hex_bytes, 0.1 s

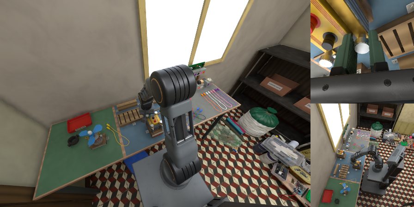R -57 611 429, 0 100 0, -100 0 -6, 20. Base. Camera 763, 0 75 67, 100 0 0

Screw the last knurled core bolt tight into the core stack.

8008008007FD801AD6CE9800800800
